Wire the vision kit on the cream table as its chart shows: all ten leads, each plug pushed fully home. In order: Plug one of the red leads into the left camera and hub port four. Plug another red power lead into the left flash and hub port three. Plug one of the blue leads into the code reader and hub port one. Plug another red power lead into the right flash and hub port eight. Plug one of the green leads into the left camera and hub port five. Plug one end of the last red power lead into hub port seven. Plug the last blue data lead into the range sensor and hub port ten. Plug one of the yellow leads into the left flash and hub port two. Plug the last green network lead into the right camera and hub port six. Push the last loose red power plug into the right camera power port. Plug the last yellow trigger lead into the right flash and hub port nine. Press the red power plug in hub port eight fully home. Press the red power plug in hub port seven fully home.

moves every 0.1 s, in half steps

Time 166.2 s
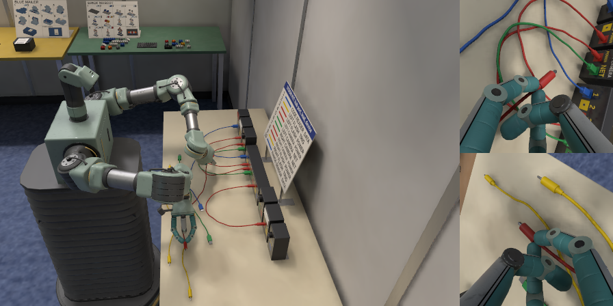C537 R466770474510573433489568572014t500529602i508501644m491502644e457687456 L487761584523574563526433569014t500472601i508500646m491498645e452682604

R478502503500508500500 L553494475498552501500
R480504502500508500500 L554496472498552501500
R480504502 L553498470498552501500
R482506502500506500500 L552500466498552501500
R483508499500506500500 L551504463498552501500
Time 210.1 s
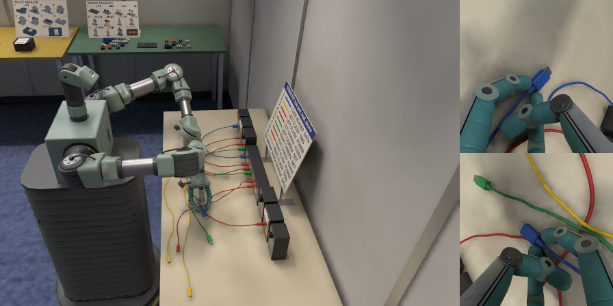C537 R480776520514579440482562577024t500529603i514508647m486506646e466695494 L464776639501573568501432573023t500471602i513493646m487493646e439689649

R489508493 L499506504
R496510495
R501510496501502502500 L499504503i501498501m499498501
Li502496502m498496502
R501508496i501503502 Li503494503m498494503
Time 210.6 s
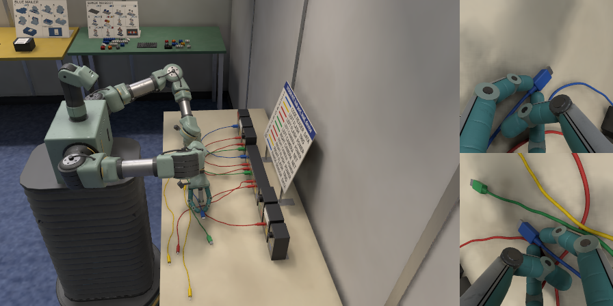C537 R480776519513579440484562577022t500529603i513505646m487503645e466696494 L464776639501573568501432573021t500471603i512494646m487494646e439690649

Ri500505503 Li504492504m497492504
Ri500508504 Li504490504m496491504
Ri501510504
Ri502513503
Ri504516503
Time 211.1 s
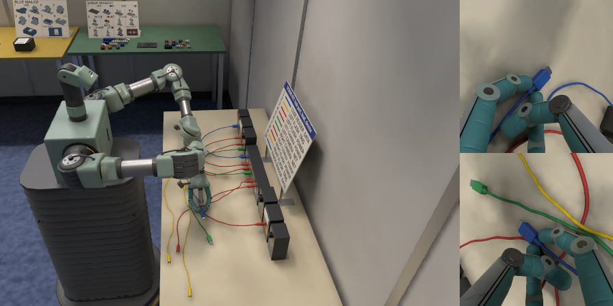C537 R480776519512579440484562577021t500529603i512505647m487503645e466696494 L464776639502573568501432573022t500471603i512493647m488493647e439690649

Rt500499499i506518502 Lt500500499i483510489m518510489
Rt500499498i506519501 Li482510489
Ri505520501 Li484509490m516510490
Rt500500499i506521502 Li487503493m512503493
Ri506521504 Li489500494m511500494
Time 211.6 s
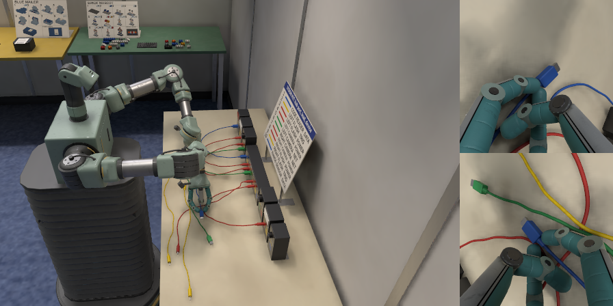C537 R480776519512579439484562577021t500528601i513509644m488503645e466696493 L464777639501573568501432573012t500471601i507500643m494501643e439690649

Rt500500501i503517504 Lt500500501
Ri500513504
Ri497509503
Rt500500501i496506503 L499498498
Ri496504503
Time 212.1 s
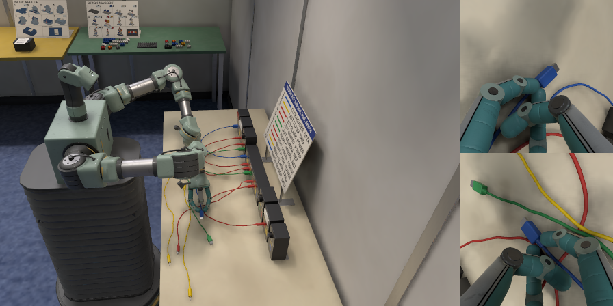C537 R480776519512579440484562577020t500528602i509508645m487503645e466696493 L464777640501574568501432574012t500471603i507499643m494499643e439690649

Rt500500499i498503503
Rt500500498i504504504
Ri510506505m500507501
Ri516508506m499511503
Rt500500501i518508505m499508502
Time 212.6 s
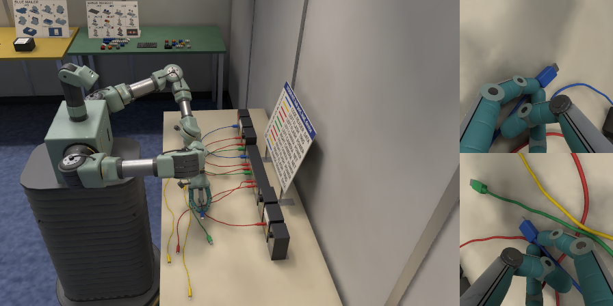C537 R480777519512579440484562577018t500528600i510505646m488503645e466696494 L464777639501574568501432574012t500471602i507499643m494499643e439690649

Rm499506502
Rt500500502i515510504
Ri499503503m514496494
Ri482495492
hold
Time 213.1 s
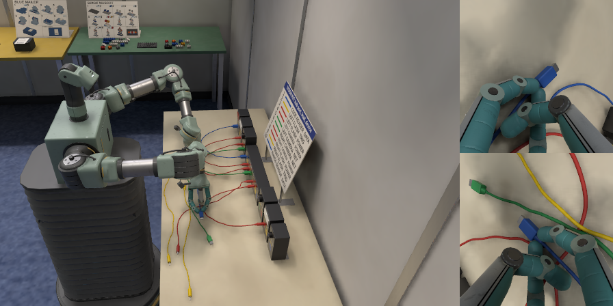C537 R480777519512579440484562577015t500528603i512502646m495501643e466696494 L464777639501574568501432574012t500471603i507499643m493499643e439690649

Rt500500499m513495492
Rt500500498m518495488
Rm520498487
Ri486498493m521500486
Rm522502486
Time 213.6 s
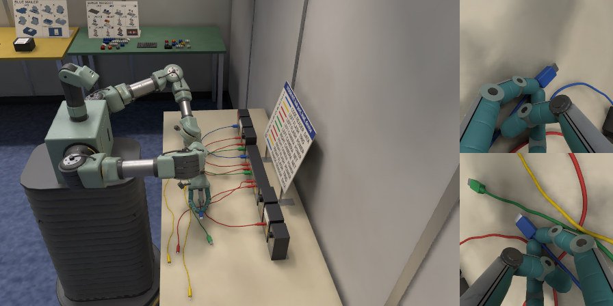C537 R480777519512579440484561577013t500528601i512501645m497499641e467697493 L464777639501574568501432574012t500471602i507499643m493499643e439690649

Rt500500501m522502486
Rt500500502
hold
hold
hold
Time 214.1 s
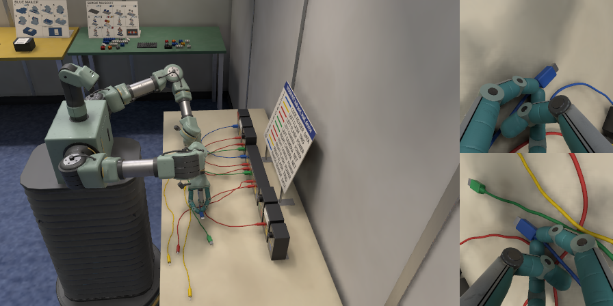C537 R480777519512579440484561577013t500528603i513501645m498502641e467697493 L464777639501574568501432574012t500471603i507499643m493499643e439690649

hold
R497486499 L497484497
R498472501 L498470494
R497456503 L499454492
R497448505 L499448492
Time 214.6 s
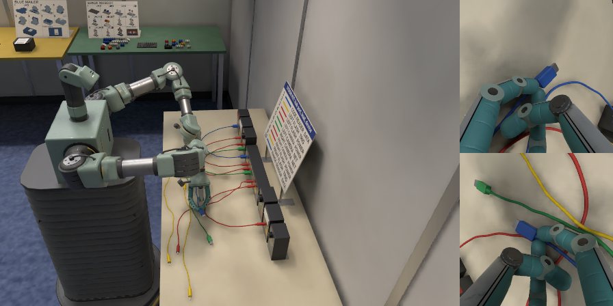C537 R480773520512579440484562577015t500528602i514502646m499503641e466694493 L464773639501573568501432573012t500471602i507499643m493499643e439688649

R497460503 L498458492
R499474503
hold
L499496498
hold
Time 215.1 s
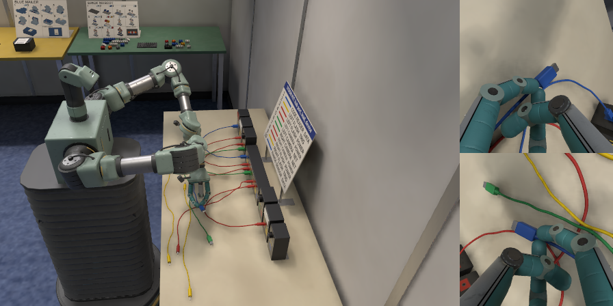C537 R480770520512579440484562577015t500528603i514501646m500504641e466691494 L464769638501574568501432574012t500471603i507499643m493499643e438684649

hold
R497480499 L497480499
R496462501 L499460496
R497438503500496500500 L498436494500504500500
R497424497500490500500 L500424485500510500500
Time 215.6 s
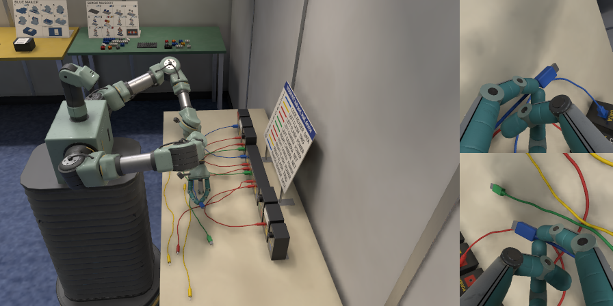C537 R480764521512579440483562577015t500528602i514501646m500504641e465687494 L465763638502574568502432574012t500471602i507499643m493499643e437681649

R500426468500482500500 L501426458499520503500
R503436436499476503500 L505438425499528503500
R507452412499474503500 L509450403499530503500
R509462403499476503500 L508460394499528503500
R508470409499480503500 L507468405499524503500
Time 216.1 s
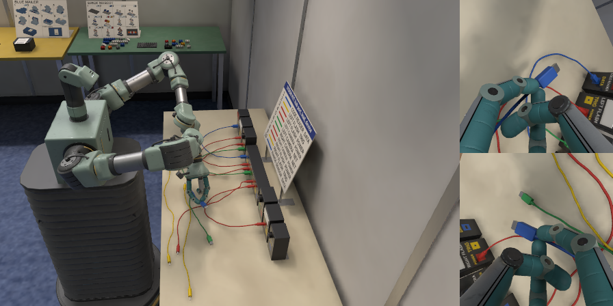C537 R481753508521579442471562573015t500528603i514501646m500504641e461676482 L466753623512574566516433573012t500471603i507499643m494499643e438672642

R506474422498484501500 L505474418499520503500
R503478438498488501500 L504480434499516503500
R502482453498490501500 L504484448498514501500
R501486470 L502488468
R500492485498496501500 L501492483
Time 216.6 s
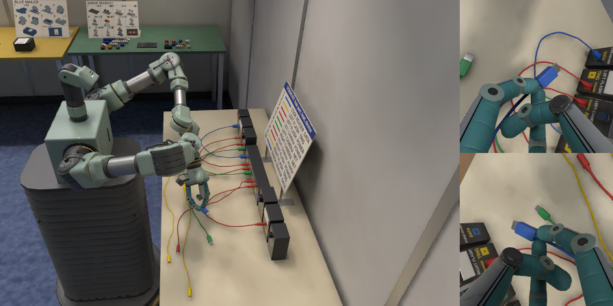C537 R482750498525579443465562570015t500528602i514501646m500504641e457672469 L467750612518575564523434571012t500471602i507499643m494499643e441669632

hold
hold
hold
hold
hold
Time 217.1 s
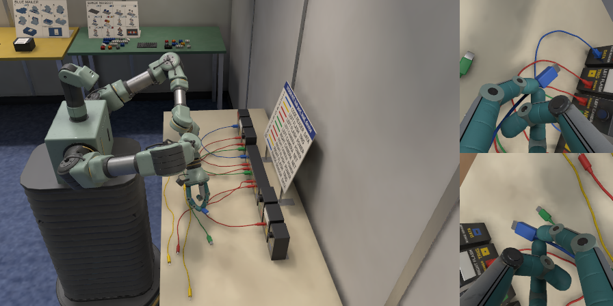C537 R482750497525578443464562570015t500528603i514501646m500504641e457671469 L468749611518575563524434571012t500471603i507499643m494499643e441669632

hold
L496498501
L497498503
hold
hold
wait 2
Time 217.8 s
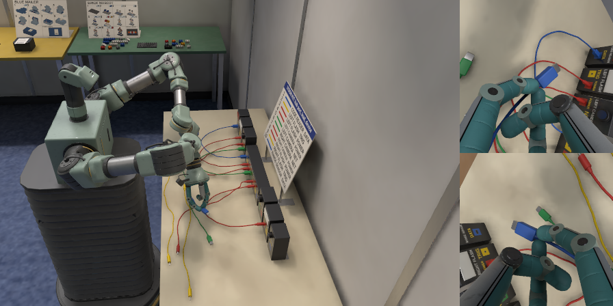C537 R482750497525578443464562570015t500528602i514501646m500504641e457671469 L467749611518575563524434571012t500471602i507499643m494499643e441669632

B500497500
B500486500
B500471501
B500456501
B500445500
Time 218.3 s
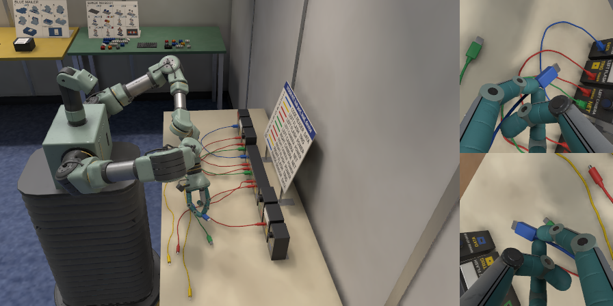C537 R484749486525578442464563569015t500528602i514501646m500504641e458671459 L469750600518575563524434572012t500471602i507499643m494499643e442669623

R499500490 B500439500
B500439500
B500445501
B500455501
R497494509500500500500 B500468501
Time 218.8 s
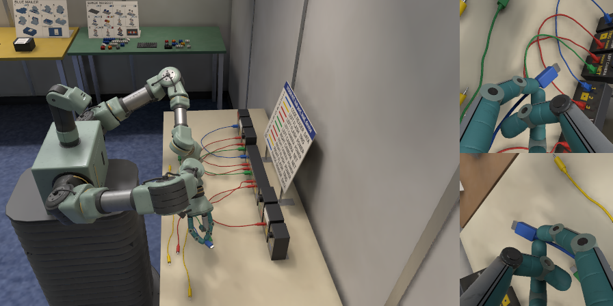C537 R487750458525578443464562570015t500528602i514501646m500504641e461671432 L472749572518575564523434571012t500471602i507499643m494499643e445669596

B500483500
hold
hold
hold
hold
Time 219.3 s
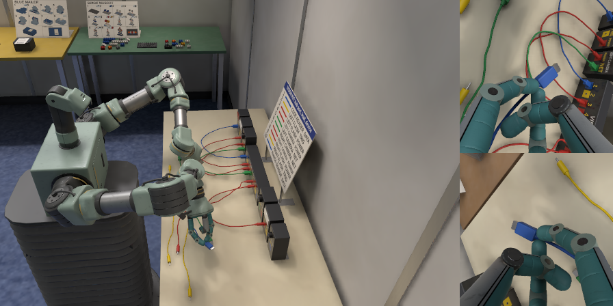C537 R487749457525578443464562570015t500528603i514501646m500504641e462671428 L472750571518575563523434572012t500471602i507499643m494499643e445669592

hold
hold
R497498499 L497498499
hold
hold
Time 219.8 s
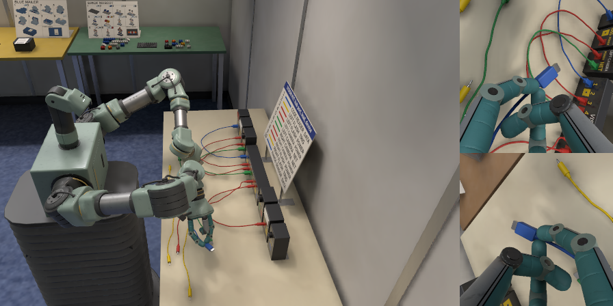C537 R487749456525579443464562570015t500528602i514501646m500504641e462671428 L472749570518575564523434571012t500471602i507499643m494499643e446669591

hold
hold
hold
hold
R508502493500492500500 L510502486500508500500
R518508486498486501500 L522508472498518501500
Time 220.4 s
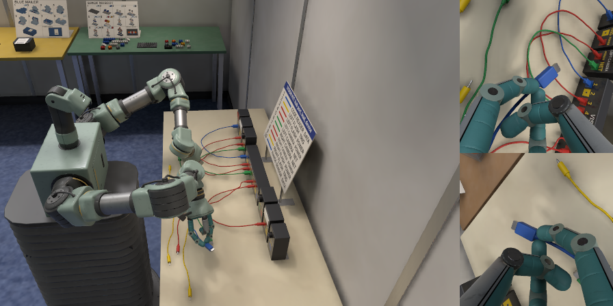C537 R487750456525579443464562570015t500528602i514501646m500504641e462671427 L472750570518575563524434571012t500471602i507499643m494499643e446669591

R531514473499476503500 L540516454497530503500
R540520466499470503500 L551520442497538503500
R547522464499464503500 L558522433497544503500
R548524468497462503500 L561522430496548501500
R549520476497462503500 L562522432494550502500
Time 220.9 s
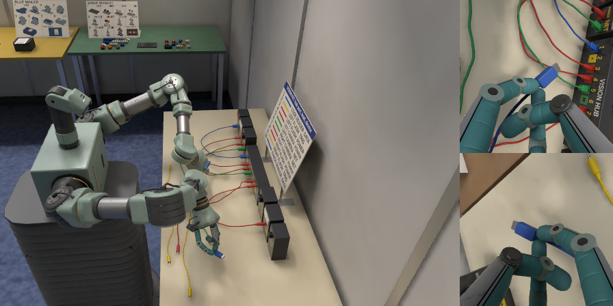C537 R495753451533579448451562562015t500528602i514501646m500504641e460673421 L481753560530577557540436566012t500471602i507499643m494499643e449672584

R549518488497462503500 L563520435494550502500
R549516503499460503500 L561518442495550504500
R552516517497458503500 L563514448497550503500
R552514530497458503500 L561512455497550503500
R551512542497458503500 L560510458494550502500
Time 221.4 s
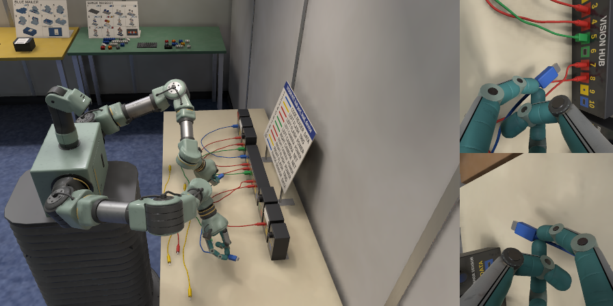C537 R506758451545579458434561543015t500528602i514501646m500504641e460677417 L496758546546579541563439548012t500471602i507499643m494499643e452676582

R550510551499458503500 L559510462494548502500
R547510554499458503500 L559510462494548502500
R547510554499458503500 L560512464495548504500
R548514552499458503500 L560514464495550504500
R549520549499460504500 L557520469495550504500
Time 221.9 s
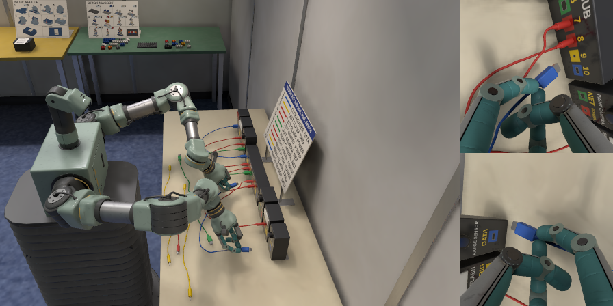C537 R517761461553579471423560522015t500528602i514501646m500504641e463680420 L508761538554582521577442527012t500471602i507499643m494499643e452682584

R550528545497462503500 L556526471496548501500
R552530538499468503500 L556530480496538501500
R553532529498476501500 L557530488498528501500
R550526519500486500500 L551526496498516501500
R544520511 L542520501
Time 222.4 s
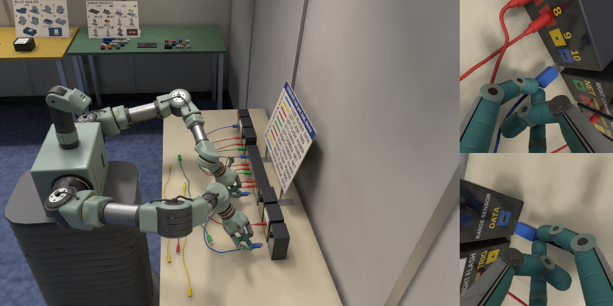C537 R528767468556580481419558505015t500528602i514501646m500504641e466687424 L520767534556583506582444508012t500471602i507499643m494499643e454690586

R527512506 L528510502
L513504502
hold
hold
hold
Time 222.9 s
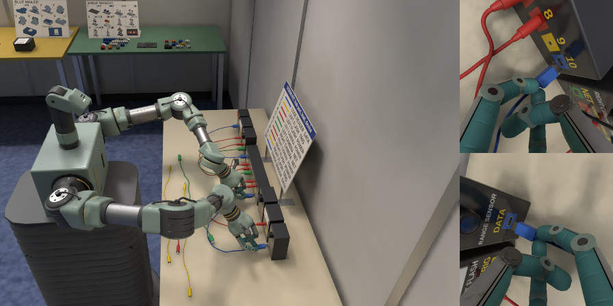C537 R531769469557580481419558504015t500528602i514501646m500504641e466689425 L524768534556583505582444507012t500471603i507499643m494499643e454692585

hold
R499502498 L499502503
R501504497 L499504503
R504504499 L501504502
R504502501e503504510 L503500501
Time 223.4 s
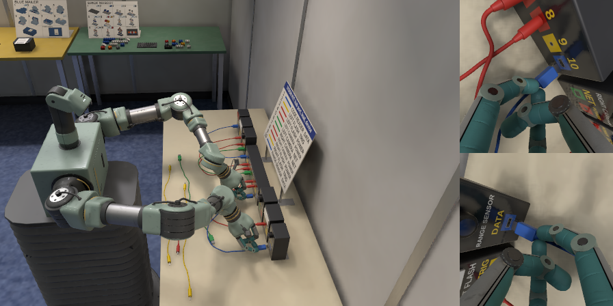C537 R532770469557580481419558504015t500528602i514501646m500504641e467690425 L524769534556583505582444507012t500471602i507499643m494499643e455693586

R505498503 L505498503e502500493
R505498503 L505498503
R507496502 L507498502
R507496502 L507496502
R506492500503500501500 L506494500505500503500
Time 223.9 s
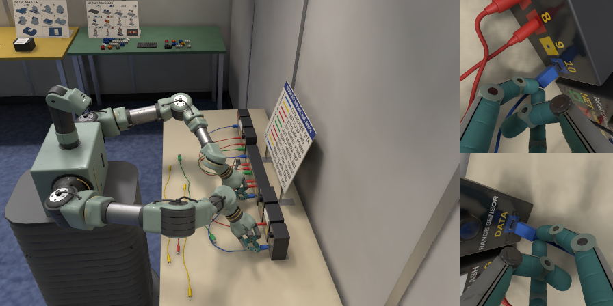C537 R534770469557580481419558504015t500528602i515501646m500504641e467690426 L525769534556583505582444507012t500471603i507499643m494499643e455693585

R503486501504502501500 L504490501510500505500
L503488501
R503490501 L503490501
R504494501 L505492503
R509494501 L509494503
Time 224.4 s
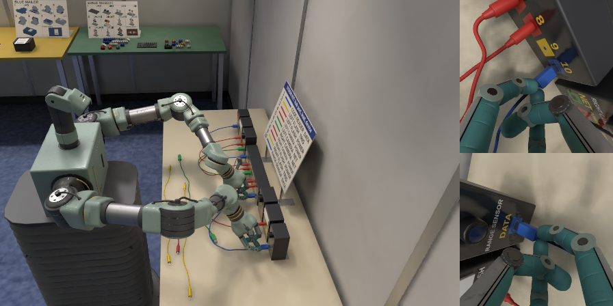C537 R534768469556581482419558506017t500528602i515501646m501506641e467689426 L526768534554584509584446505013t500471602i507497643m494498643e455691582

R511494503 L512494505
R514492504 L514494504
R511494503 Lm511505493
L511494503i489506493
hold
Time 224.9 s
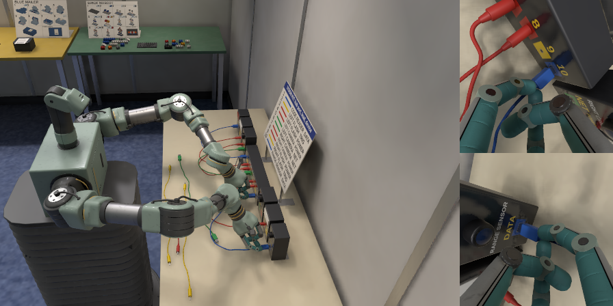C537 R535768469556581482419558507019t500528602i515502646m503509640e467690427 L527768534553584509584446505014t500471602i507495644m494495644e456692581

hold
hold
hold
R501498502 L512496505
R494500502 L518496505
R488500502 L523494507
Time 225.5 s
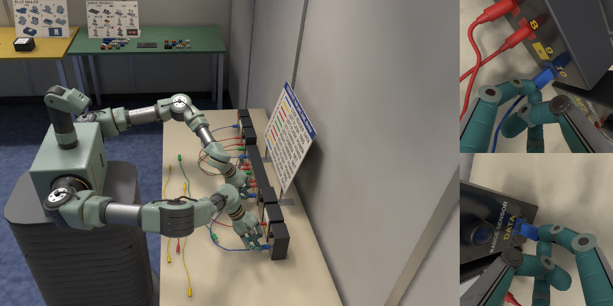C537 R535768469556581482419558507019t500528602i515501646m503509640e467690427 L528767534553584509584446505015t500471602i507494644m494494644e456692581

R483502499 L527494506
R479502500 L525494507
R479500499 L528492508
R483500499 Li491508494m509508494
R487500500
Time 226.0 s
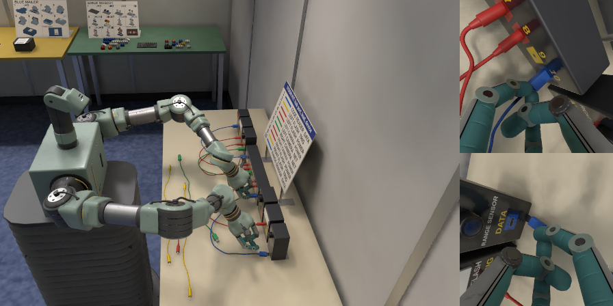C537 R531768469557581483419558506017t500528603i510497643m507508637e466689425 L530767534553585509585447505021t500471603i507489644m493489645e456692580

Lt500501499
R496502501t500500499 Lt500501498
Rt500500498
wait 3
Rt500500501
Rt500500502
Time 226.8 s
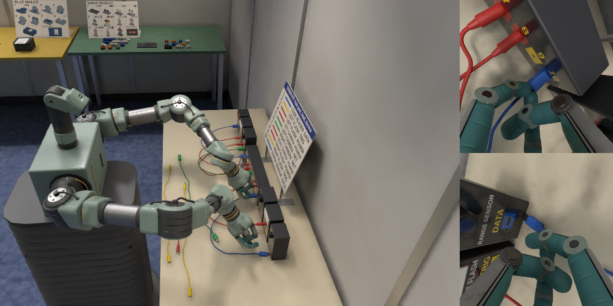C537 R531768469557581483419558506017t500528601i503493638m510510636e466689425 L530767534552585508585447505021t500472600i507488645m493488645e456692579

R503500501
hold
hold
R503500501t500500498
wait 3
L510502505
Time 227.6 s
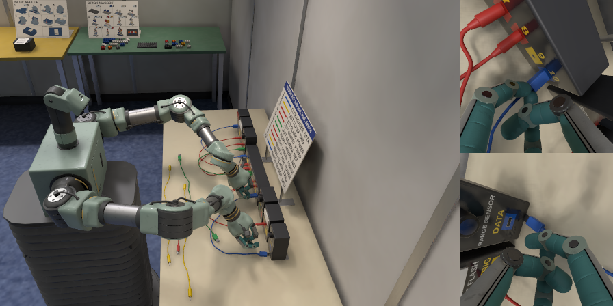C537 R531769469556581483419558506017t500528601i502493638m510510636e466689425 L530767534552585508585447505021t500472600i507487645m493488645e456692579

Rt500500501 L499504504
Rt500500502 L492506502
L488506502
L490504501t500499502
Lt500499500i492506495m508506495
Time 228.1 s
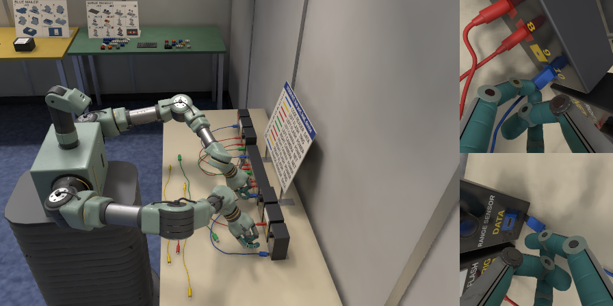C537 R532769469556581483419558506017t500528603i502493638m510510636e466689425 L529768534553584509584446505014t500472601i507494644m493495644e456692581

Rt500500499 Lt500500499m508504496
Rt500500498 Lm507503496
Li493504496
Lt500500501m506504496
Li508495499m490494500
Rt500500501 Lt500500502m492495499
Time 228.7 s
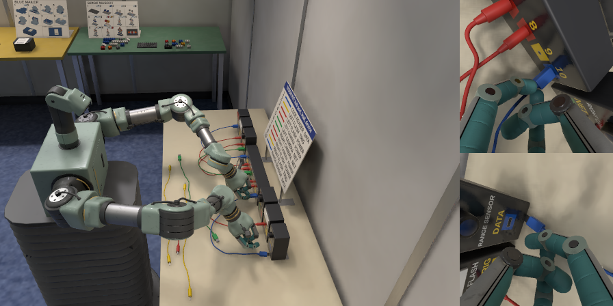C537 R532769469556581483419558506017t500528601i502493638m510510636e466689425 L528768534554584509584446505016t500472601i509495642m491495643e456692581

Rt500500502 Li508494499m492494499
Lt500500501i506496502m494496502
Li501500503m499499503
Lt500500499i498502503m501501503
Rt500500499 Lt500500498i498502502m502502502
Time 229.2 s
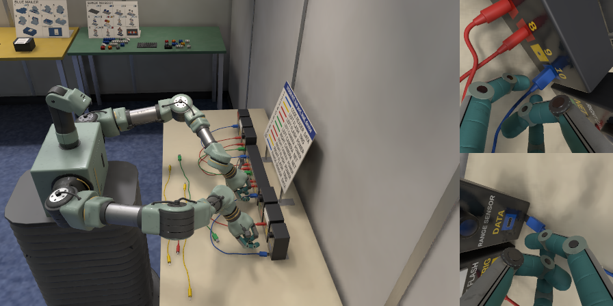C537 R532769469556581483419558506017t500528603i502493638m510510636e466689425 L529768534554584509584445505026t500472602i515492645m485491645e456692581

Rt500500498 Li498501501
Li499500501m501501501
Lt500500501
hold
Rt500500501 Lt500500502
Rt500500502
hold
Ri506512508m486493508
Ri511515509m477498511
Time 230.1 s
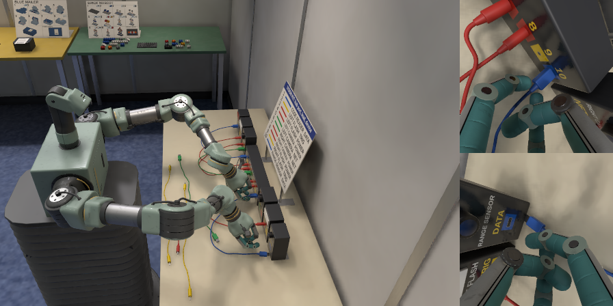C537 R532769469556581483419558506014t500528603i503495640m505509640e466689425 L529768534554584509584445505024t500472602i513492646m486492647e456692581

Rt500500499
Rt500500498
hold
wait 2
Rt500500501
Rt500500502
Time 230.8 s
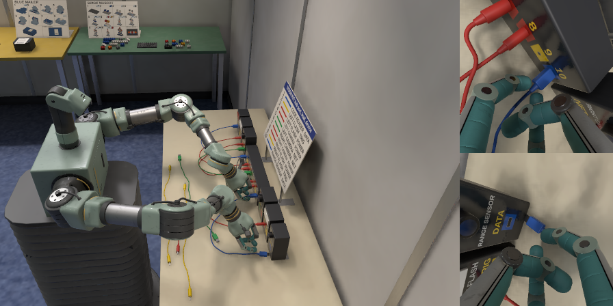C537 R532769469556581483419558506023t500528602i513507647m487508647e466689425 L529768534554584509584445505024t500472602i513492646m486492647e456692581

hold
hold
hold
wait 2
R496496501
R494494502
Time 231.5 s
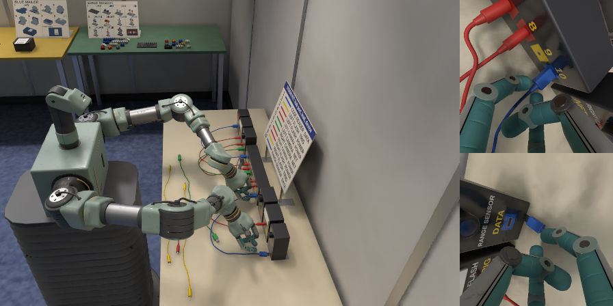C537 R532769469556581483419558506023t500528603i513507647m487508647e466689425 L529768534554584509584445505024t500472602i513492646m486492647e456692581

hold
hold
hold
hold
hold
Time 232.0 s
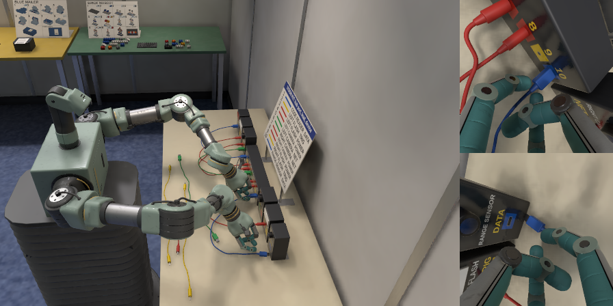C537 R531768469556581483419558506023t500528602i513507647m487508647e466689424 L529768534554584509584445505023t500472602i513492646m486492647e456692581

R492500494507492489500
R486506490514486479500
R490520489517484476500
R497530490514486479500
R507534496508490487500
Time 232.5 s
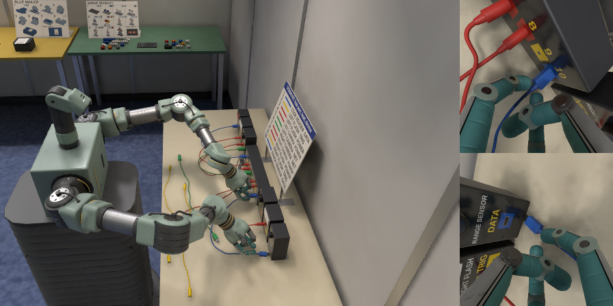C537 R530771467566575492425566505023t500528603i513507647m487508647e464693416 L528768534554584509584445505024t500472602i513492646m486492647e456692581

R512530498504494492500
R515522500
R515514501
R511510501e506510513
R509506501
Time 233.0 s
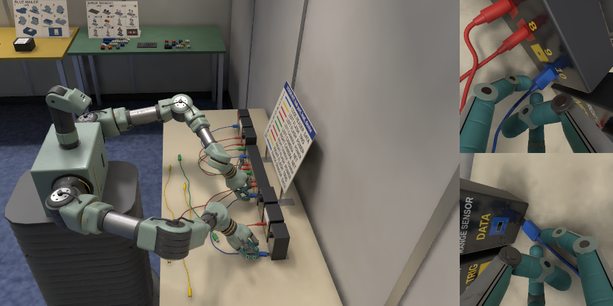C537 R534776467568573496427568504022t500528603i513507647m487507647e464698415 L529768534554584509584445505024t500472602i513492646m486492647e456692581

Ri501501500
hold
Ri502503500m499502501
Ri503504501m498503501
Ri504505501m497505501
Ri504505502m496506501
Ri484492492m517492491
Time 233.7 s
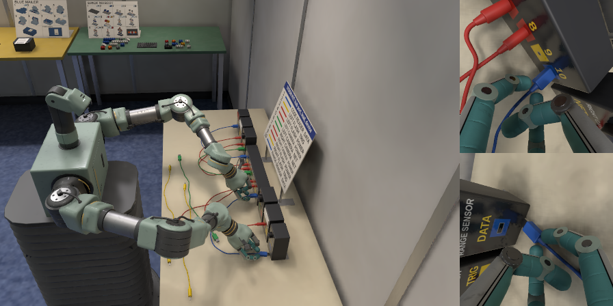C537 R534776467568573496427568505023t500528603i513508646m487507646e464698416 L529768534554584509584445505024t500472602i513492646m486492647e456692581

R496502499
Rt500500499
Ri487496493m512496493
hold
Rt500500501
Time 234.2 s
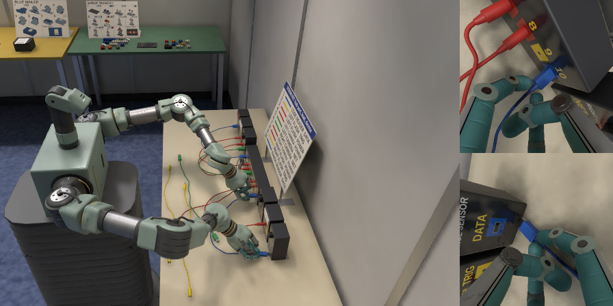C537 R534777467568573495427568505015t500528602i510503644m492503644e464698416 L528768534554584509584445505024t500472602i513492646m486492647e456692581

hold
hold
Rm512498494
hold
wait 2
R496480499
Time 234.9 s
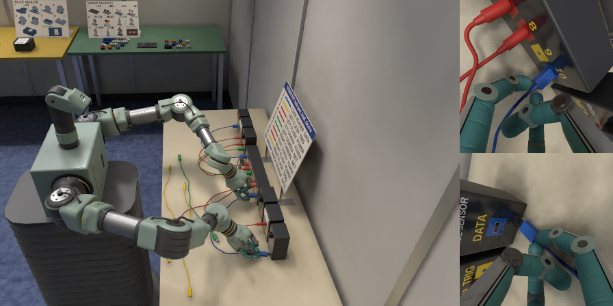C537 R534777467568573495427568505015t500528603i510503644m492503644e464698416 L528768534554584509584445505023t500472602i513492646m486492647e456692581

R489466499
R479452499501492502500
R470450499501484508500
R470456497500474513500
R475464500501470516500
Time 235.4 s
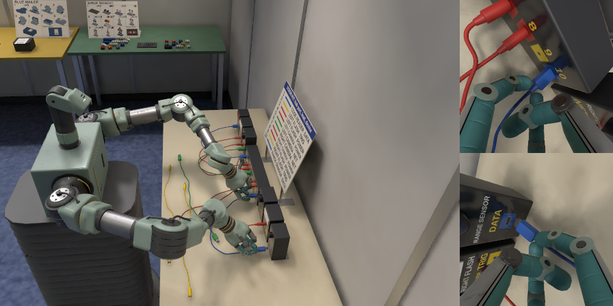C537 R530770467566575500425566500013t500528603i507503643m494503643e462693412 L529768534554584509584445505023t500472602i513492646m486492647e456692581

R492478501502474512500
R509490503502482508500t500500498
R514496504
R509498503
hold
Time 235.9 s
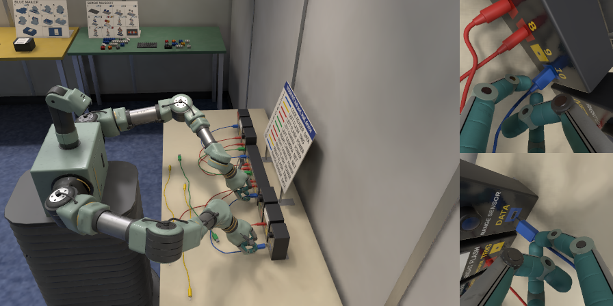C537 R531768467561579508422562491012t500528601i507503643m494503643e460691408 L529768534554584509584445505024t500472602i513492646m486492647e456692581

hold
hold
hold
R500504500
R504510499
R504512499
